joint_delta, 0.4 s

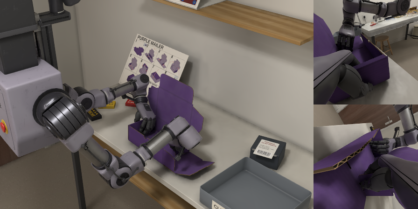R joints 24 -5 84 40 -85 -98, 592 -107 782, 45 13 -88, -9 99 9, 4, tips 16 47 124, 22 60 125, 5 73 122, -13 70 122, -33 72 109. L joints 46 -2 48 45 -108 -70, 537 118 787, -39 -11 -91, -4 99 -10, 5, tips 15 -29 124, 21 -49 125, 5 -49 125, -11 -49 120, -29 -54 109. Torso joints 560. Base. Camera -386 -1232 1872, 52 69 -50, 79 -61 -2

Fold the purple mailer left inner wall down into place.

R499499496499501497496t503516494i499483493m500500500r500501500l500500500 L522501430499508500495t501490498i499507497m500503498r500499501l500501500 T499 B500500500
